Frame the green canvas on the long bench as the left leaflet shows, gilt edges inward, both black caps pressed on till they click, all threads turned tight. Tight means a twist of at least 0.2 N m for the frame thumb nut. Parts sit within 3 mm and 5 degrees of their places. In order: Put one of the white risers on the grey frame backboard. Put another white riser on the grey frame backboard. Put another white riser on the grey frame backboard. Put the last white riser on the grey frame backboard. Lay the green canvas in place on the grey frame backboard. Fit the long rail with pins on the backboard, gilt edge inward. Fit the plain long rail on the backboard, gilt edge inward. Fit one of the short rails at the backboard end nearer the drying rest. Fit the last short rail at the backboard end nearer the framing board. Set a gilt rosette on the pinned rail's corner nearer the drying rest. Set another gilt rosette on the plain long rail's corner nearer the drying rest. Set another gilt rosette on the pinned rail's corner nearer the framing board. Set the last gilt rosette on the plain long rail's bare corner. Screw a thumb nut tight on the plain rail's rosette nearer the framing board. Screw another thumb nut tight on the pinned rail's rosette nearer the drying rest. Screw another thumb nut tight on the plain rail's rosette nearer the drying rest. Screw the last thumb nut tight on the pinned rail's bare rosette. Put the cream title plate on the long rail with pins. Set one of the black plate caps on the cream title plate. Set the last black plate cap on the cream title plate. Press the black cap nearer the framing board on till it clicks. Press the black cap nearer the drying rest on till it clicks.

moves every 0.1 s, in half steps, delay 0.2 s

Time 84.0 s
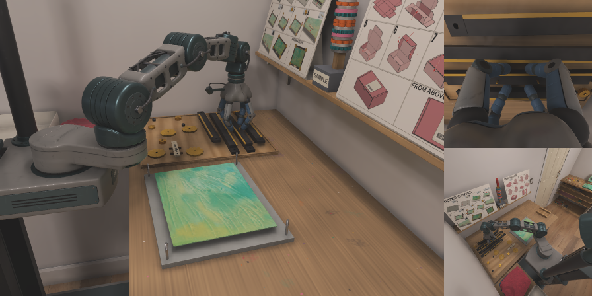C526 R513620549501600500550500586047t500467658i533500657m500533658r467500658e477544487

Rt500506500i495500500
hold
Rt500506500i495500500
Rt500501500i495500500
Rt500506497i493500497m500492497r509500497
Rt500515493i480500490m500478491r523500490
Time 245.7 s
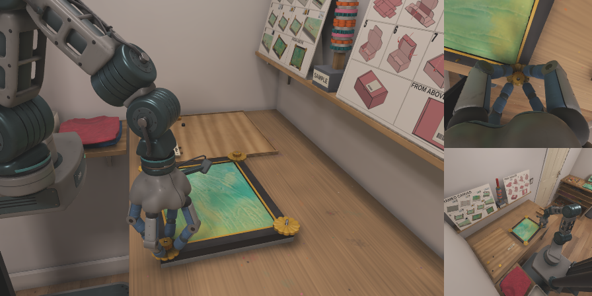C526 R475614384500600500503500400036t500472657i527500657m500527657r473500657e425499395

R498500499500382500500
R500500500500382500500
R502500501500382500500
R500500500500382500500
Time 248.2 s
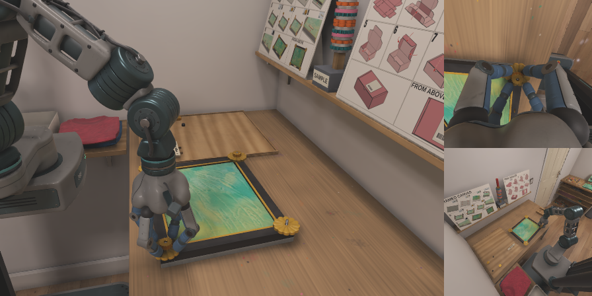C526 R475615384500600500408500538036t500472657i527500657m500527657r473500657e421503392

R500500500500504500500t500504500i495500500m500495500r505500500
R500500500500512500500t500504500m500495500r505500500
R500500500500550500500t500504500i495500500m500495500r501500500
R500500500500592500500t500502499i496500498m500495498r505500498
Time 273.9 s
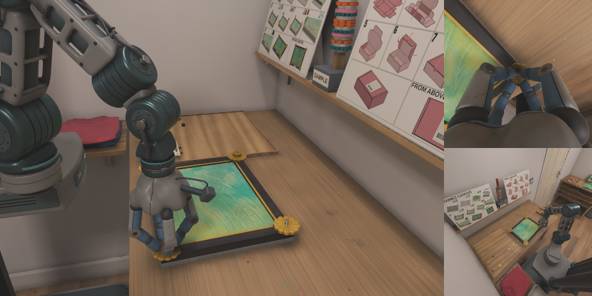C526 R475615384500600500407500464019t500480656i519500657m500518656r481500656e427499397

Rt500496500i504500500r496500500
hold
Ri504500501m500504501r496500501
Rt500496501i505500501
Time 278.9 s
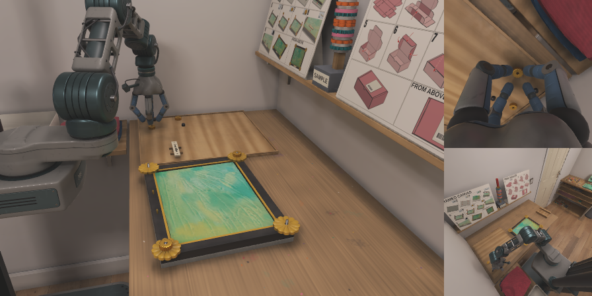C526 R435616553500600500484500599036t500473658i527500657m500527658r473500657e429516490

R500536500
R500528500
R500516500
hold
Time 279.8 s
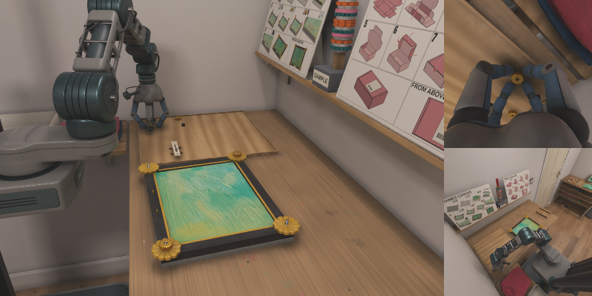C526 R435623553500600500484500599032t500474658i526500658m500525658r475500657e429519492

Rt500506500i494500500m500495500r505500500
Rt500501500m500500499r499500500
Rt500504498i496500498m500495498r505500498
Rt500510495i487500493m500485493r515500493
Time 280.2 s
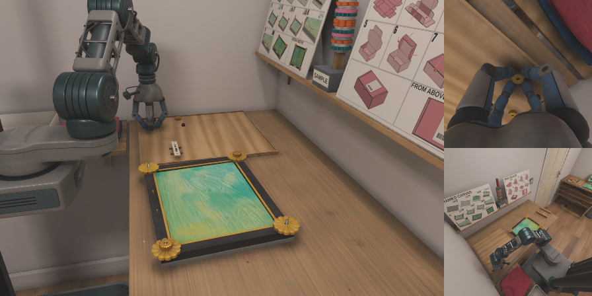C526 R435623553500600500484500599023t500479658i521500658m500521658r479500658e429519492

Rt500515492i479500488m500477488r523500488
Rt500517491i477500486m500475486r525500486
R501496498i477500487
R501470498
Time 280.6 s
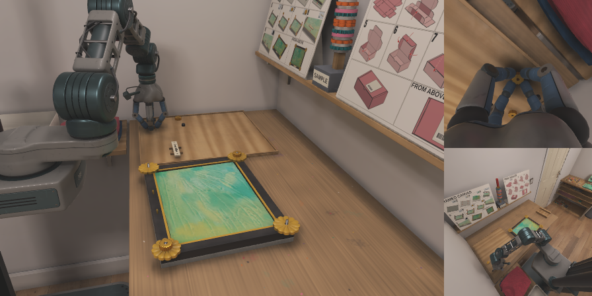C526 R435623553500600500484500599020t500481657i519500657m500520657r480500657e429519492

R502440497
R509420489
R519418474501498498500
R538436448500494500500
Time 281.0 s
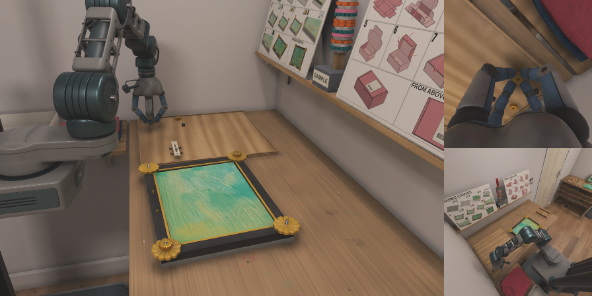C526 R435613552500600500484500599020t500481657i519500657m500520657r480500657e429514488

R551460425500490500500
R562484411500488500500
R563494407500488500500
R563500407497488501500
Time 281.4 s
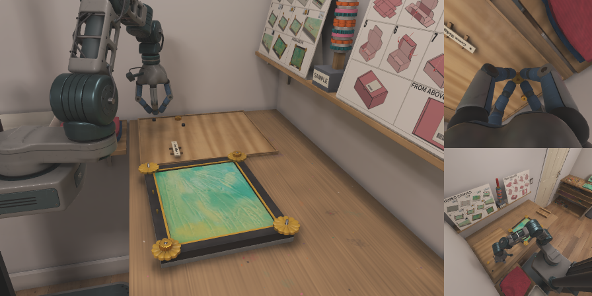C526 R445603538501600501478499598020t500481657i519500657m500520657r480500657e432507473

R565500408497488501500
R566500406498488499500
R566500406500488500500
R566500406500488500500
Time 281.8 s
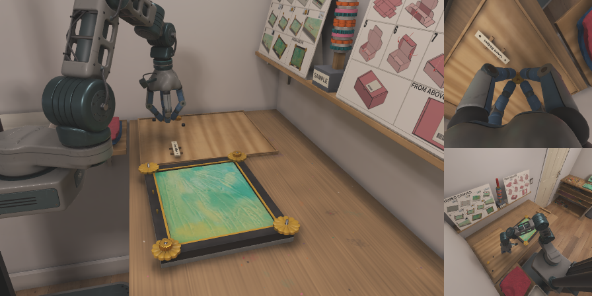C526 R458603518500600500470500595019t500481657i519500657m500520657r480500657e436503459

R566500406498488499500e510498437
R565498408498488499500
R563498407500488500500
R565500408500488500500
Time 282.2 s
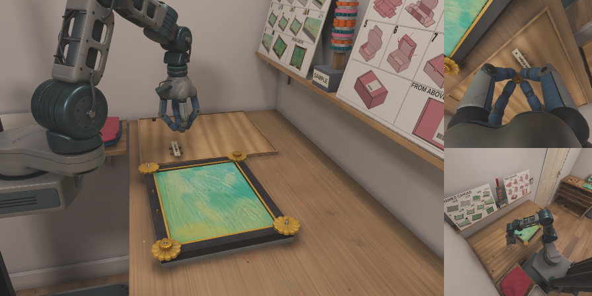C526 R472603498500600500461500592019t500481657i519500657m500520657r480500657e438502445

R566502406498488499500
R566500406498488499500
R565498408498488499500
R565498408500488500500t500515492i478501488m499475486
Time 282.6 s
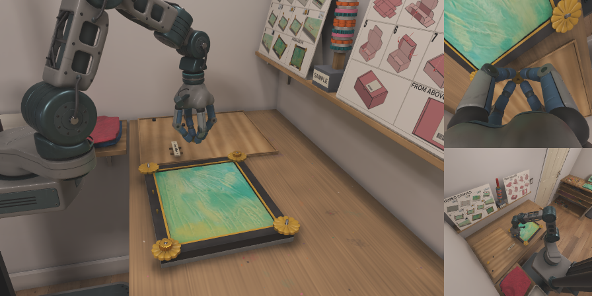C526 R485603479500600500453500588019t500481657i519500657m500520657r480500657e440502435

R565500408500488500500
R566500406498488499500i478501488m499475486r524501486
R565500408498488499500i478501488m499475486r524501486
R563500407500488500500i478501488m499475486r524501486
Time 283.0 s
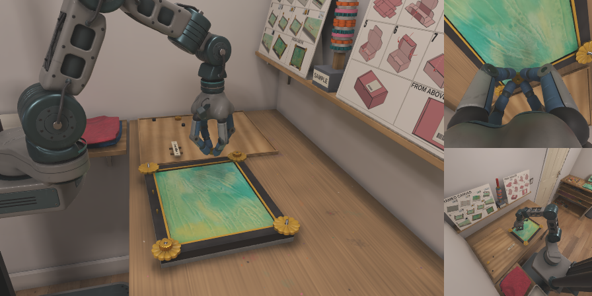C526 R497603462500600500446500584019t500481657i519500657m500520657r480500657e443503429

R564500405501488498500m499475486r524501486
R566500406499488497500m499475486r524501486
R565500408498488499500m498475486r524501486
R564500410498488499500m498475486r524501486e536530465
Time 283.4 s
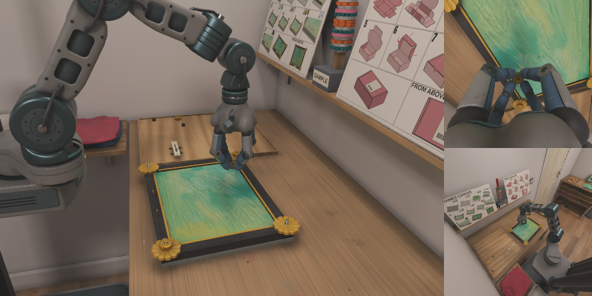C526 R512603439500600500438500578019t500481657i519500657m500520657r480500657e450506420

R565500408500488500500i478501488m498475486r524501486
R564500405501488498500i478501488m498475486r524501486
R565500408499488497500i478501488m498475486r524501486
R563504412498488499500i478501488m498475486r524501486
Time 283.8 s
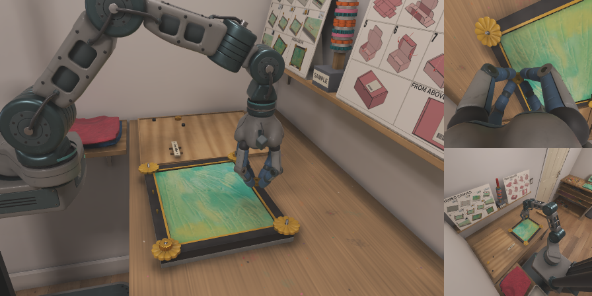C526 R526603420500600501431499573019t500481657i519500657m500520657r480500657e459513413

R558510418498490499500i478501488m498475486r524501486
R538526448i478501488m498475486r524501486
R516536479499498497500i478501488m498475486r524501486
R503526499i478501488m498475486r524501486
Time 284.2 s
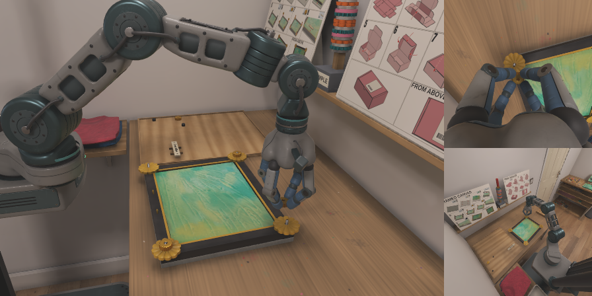C526 R537606403500600500426500568019t500481657i519500657m500520657r480500657e468521407

Ri478501488m498475486r524501486
R500500500500500500500i478501488m498475486r524501486
Ri478501488m498475486r524501486
Ri478501488m498475486r524501486
Ri478501488m498475486r524501486
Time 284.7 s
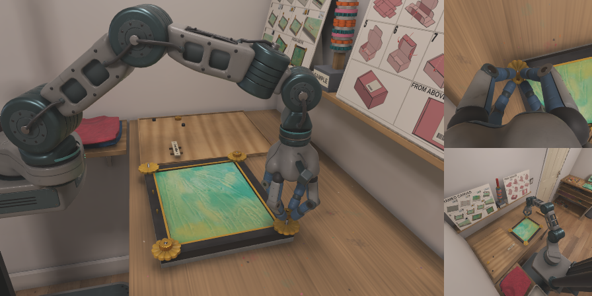C526 R537609403500600500426500567019t500481657i519500657m500520657r480500657e469522407

Rt500515493i478501488m498475486r524501486
Ri478501488m498475486r524501486
Ri478501488m498475486r524501486
Ri478501488m498475486r524501486
Ri478501488m498475486r524501486
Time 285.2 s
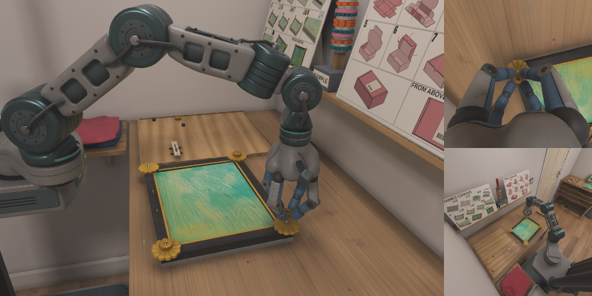C526 R537609403500600500426500567019t500481657i519500657m500519657r480500657e469522407

R500502500500486500500i478501488m498475486r524501486
R500508500500462500500i478501488m498475486r524501486
R500512500500444500500i478501488m498475486r524501486
R501512498500440500500i478501488m498475486r524501486
R501514498500454500500i478501488m498475486r524501486
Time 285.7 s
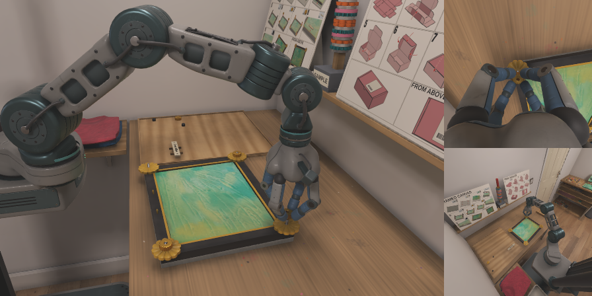C526 R537610403500600500415500553019t500481657i519500657m500519657r480500657e469523406

R500520500500476500500i478501488m498475486r524501486
R499520502i478501488m498475486r524501486
Ri478501488m498475486r524501486
Ri478501488m498476486r524501486
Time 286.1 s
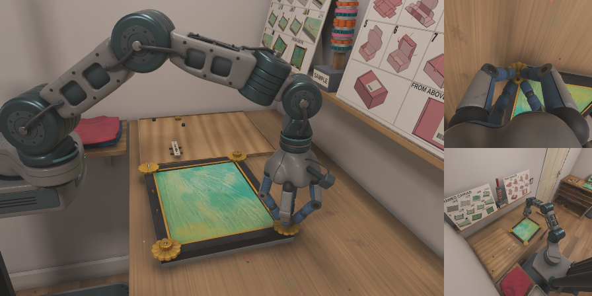C526 R538614403500600500404500528019t500481657i519500657m500519657r480500657e470525406

Ri478501488m497476486r524501486
Ri478501488m497476486r524501486
Ri478501488m497476486r524501486
Ri478501488m497476486r524501486
R498504499499510502500i478501488m497476486r524501486
R498504499499548502500i478501488m497476486r524501486
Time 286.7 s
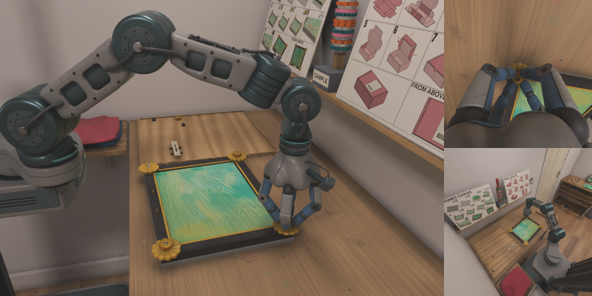C526 R538614403501600500404500528019t500481657i519500657m500519657r480500657e470525406

R498504499500592500500t499515492i478501488m497476486r524501486
R498504499500616500500t499515492i478501488m497476486r524501486e502500501
R498504499500622500500i478501488m497476486r524501486
R500504500500622500500t499515493i478501488m497476486r524501486
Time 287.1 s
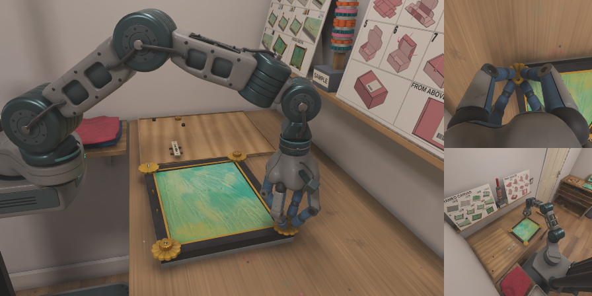C526 R538614403501600500432500573019t500481657i519500657m500519657r480500657e470524407

R500504500502622501500t499515493i478501488m497476486r524501486
R500504500502622501500t499515493i478501488m497476486r524501486
R500504500499622502500i478501488m497476486r524501486
R500504500499622502500i478501488m497475486r524501486
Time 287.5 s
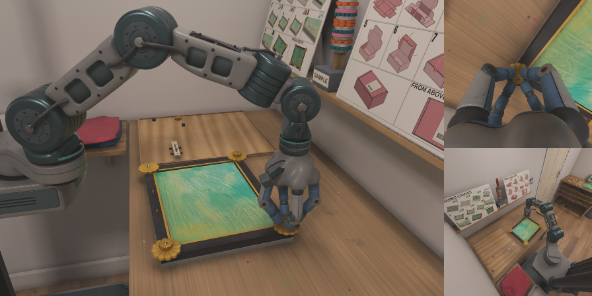C526 R538614403501600500511499599019t500481657i519500657m500519657r480500657e470523408

R500504500500622500500i478501488m497476486r524501486
R501504498500622500500i478501487m497476486r524501486
R501504498500622500500i478501488m497476486r524501486
R501504498500622500500i478501487m497476486r524501486e503498504
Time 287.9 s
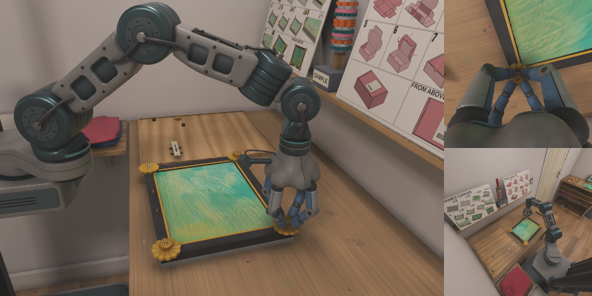C526 R538614403500600500583500556019t500481657i519500657m500519657r481500657e472521410

R499504497500622500500i478501487m497476486r524501486
R499504497502622501500i478501488m497476486r524501486
R498504499500622500500i478501488m497476486r524501486
R498502499500622500500i478501488m497476486r524501486
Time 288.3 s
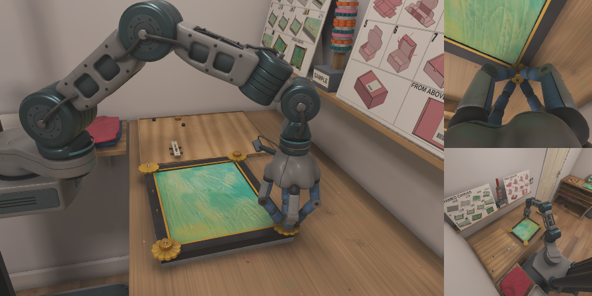C526 R538614403500600500597500474019t500481657i519500657m500519657r481500657e472520411

R498502499500622500500i478501488m497476486r524501486
R498502499500622500500i478501488m497475486r524501486
R498502499500622500500i478501488m497475486r524501486
R498502499500622500500i478501488m497475486r524501486
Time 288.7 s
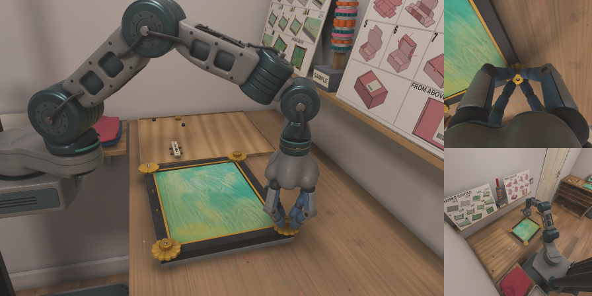C526 R538614403500600500543500410019t500481657i519500657m500519657r481500657e473519414

R498502499500622500500t499515492i478501488m497476486r524501486e503500504
R498502499500620500500t499515492i478501488m497476486r524501486
R498502499500620500500i478501488m497475486r524501486
R498502499500620500500t499515493i478501488m497476486r524501487
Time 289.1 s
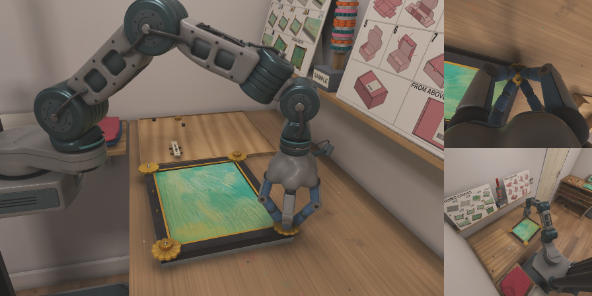C526 R538614403500600500459500409019t500481657i519500657m500519657r481500657e473519415

R498502499500620500500t499515493i478501488m497476486r524501486
R498502499500620500500t499515493i478501488m497476486r524501486
R500502500500612500500i478501488m497476486r524501486
R500502500500572500500t499515492i478501488m497476486r524501486
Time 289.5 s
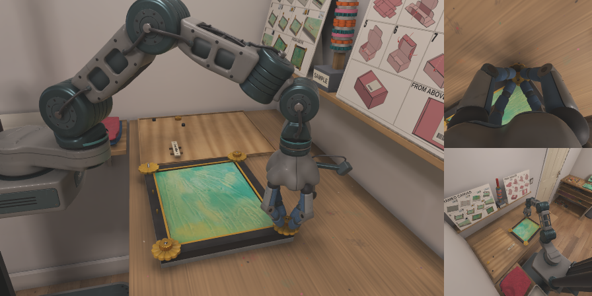C526 R538614403500600500407500462019t500481657i519500657m500519657r480500657e474519417

Rt499515492i478501488m497476486r524501486
Ri478501488m497476486r524501486
Rt499515493i478501488m497476486r524501486
Rt499515493i478501488m497476486r524501486
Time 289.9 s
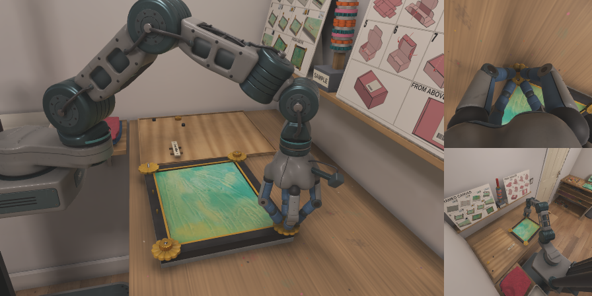C526 R538614403500600500400500504019t500481657i519500657m500519657r480500657e474519419

Rt500508497i489501495m498487494r513501494
Rt500500499i499500500m500501500r499500500
R500502500500496500500t500498500i502500500m500502500r498500500
Rt500496500i504500500m500504500r496500500
R500502500500470500500t500494500i507500500m500506500r494500500
R500500500500426500500t500494500m500506500r494500500
R500498500500392500500m500504500r497500500
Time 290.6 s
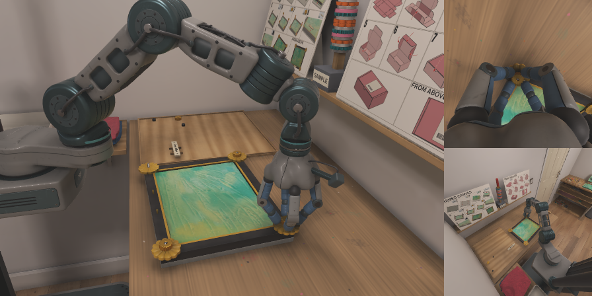C526 R538615403500600500400500501027t500477657i522500657m500523657r477500657e474519419

R500498500500382500500t500499500
R500500500500382500500
R500500500500382500500
R500500500500380500500e496502482
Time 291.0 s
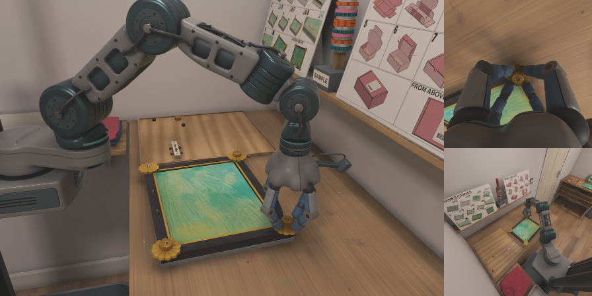C526 R538615403500600500434500425036t500472657i527500658m500528657r473500657e474519417

R500500500500380500500
R499500497500382500500
R500500500500382500500
R501500503500382500500
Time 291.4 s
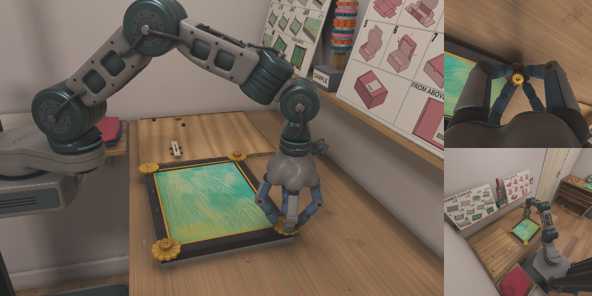C526 R538615403500600500514500401036t500473657i527500658m500528657r473500657e473519414

R500500500502382501500
R500498500502380501500
R500498500500380500500
R500500500500382500500
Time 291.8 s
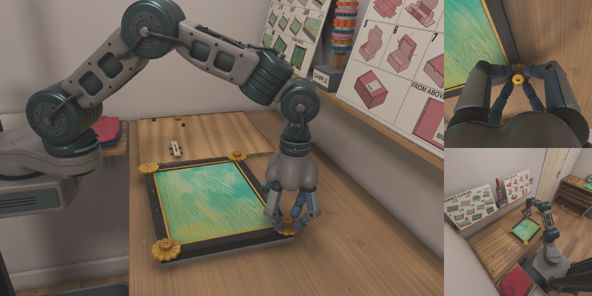C526 R538615403500600500577500437036t500473657i527500658m500528657r473500657e473520413

R500502500500382500500
R500500500500382500500
R500500500500382500500e495508488
R500500500500382500500
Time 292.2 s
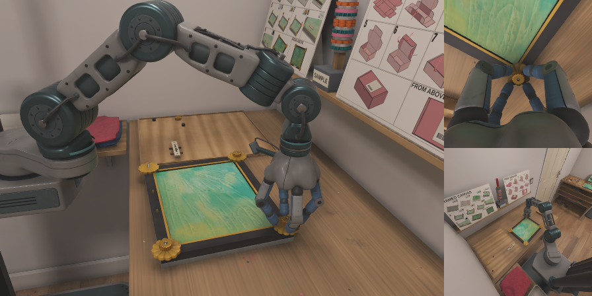C526 R538615403500600500596500528036t500473657i527500658m500528657r473500657e472521411

R500500500500382500500
R500500500500380500500
R500500500500380500500
R500500500500382500500
